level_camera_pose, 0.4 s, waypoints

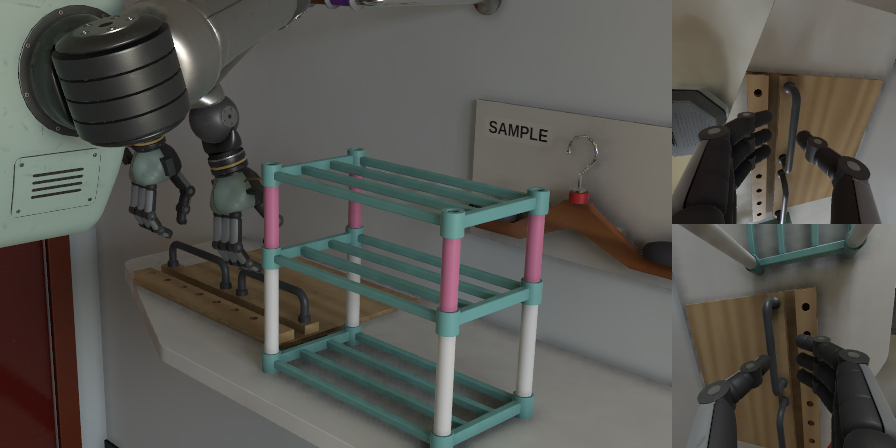R -118 471 1491, 28 96 4, -72 24 -65, 27, tips 0 -24 145, 23 21 146, 0 22 146, -23 21 146. L -290 468 1681, 18 97 17, 71 -25 65, 28, tips 0 24 145, 23 -22 147, 0 -22 146, -23 -22 147. Base. Camera 593, 0 27 96, 100 -2 0
R471618623528596504428524435027t500500500i500500500m500500500r500500500 L427617670518597517571475565028t500500500i500500500m500500500r500500500 B500500500

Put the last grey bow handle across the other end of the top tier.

R471618622528596504428524435028t500499500 L428617670518597517571475565028
